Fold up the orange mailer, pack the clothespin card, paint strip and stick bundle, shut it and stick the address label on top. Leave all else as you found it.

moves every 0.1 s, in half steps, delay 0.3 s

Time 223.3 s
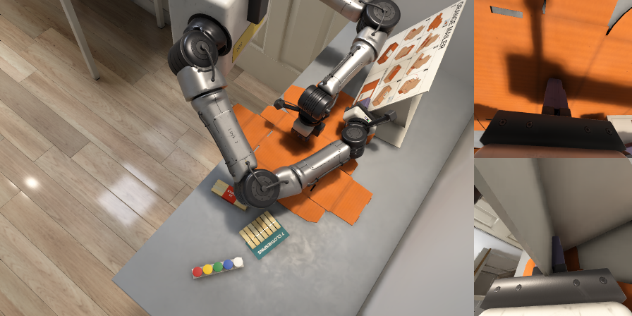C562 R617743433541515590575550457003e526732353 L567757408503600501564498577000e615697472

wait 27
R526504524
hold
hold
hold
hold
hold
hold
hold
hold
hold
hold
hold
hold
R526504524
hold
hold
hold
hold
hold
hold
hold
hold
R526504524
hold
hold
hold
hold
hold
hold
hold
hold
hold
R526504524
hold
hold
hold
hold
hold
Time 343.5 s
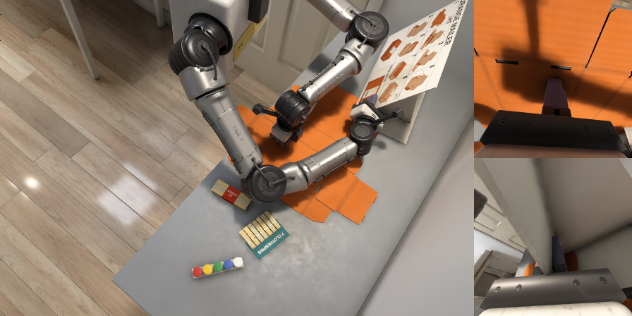C562 R622741436541512590576551459003e530733357 L551757403502600501564498576000e605700462

hold
hold
R513508513
hold
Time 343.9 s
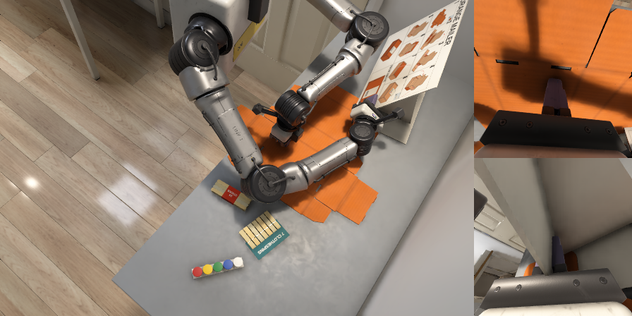C562 R622741436541512590576551459003e530733357 L551757403502600501564498576000e605700462

hold
hold
hold
hold
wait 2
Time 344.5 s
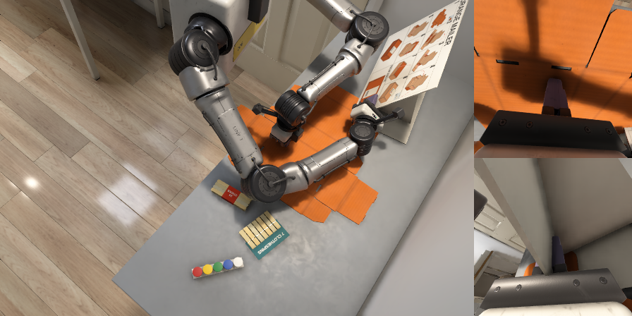C562 R622741436541512590576551459003e530733357 L551757403502600501564498576000e605700462

hold
hold
hold
hold
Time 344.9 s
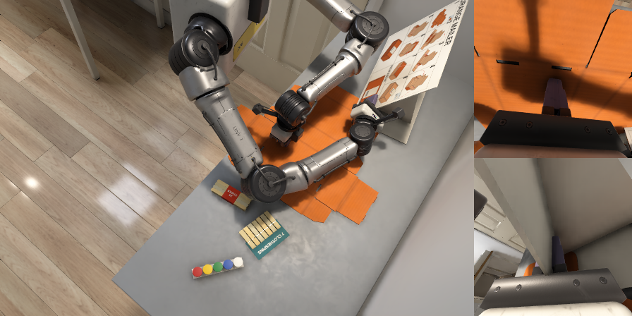C562 R622741436541512590576551459003e530733357 L551757403502600501564498576000e605700462

hold
R511508513
hold
hold
